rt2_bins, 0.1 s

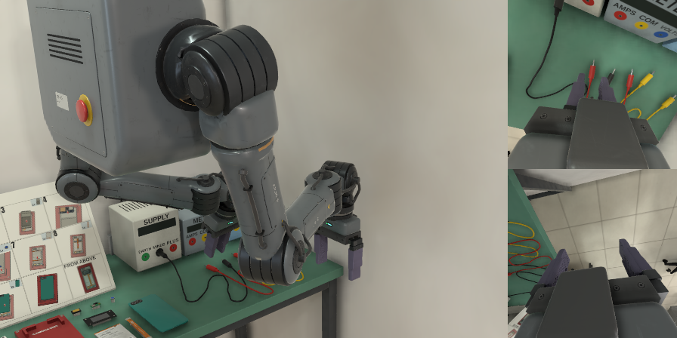R 463 -22 114, 0 0 -100, 0 -100 0, 94. L 355 317 69, -6 37 -93, 99 16 0, 28. Base. Camera -435 -935 764, 57 76 -31, 80 -60 -4

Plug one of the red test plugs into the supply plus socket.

0 128 128 128 128 128 128 0 128 130 124 128 128 128 179 128 128 128
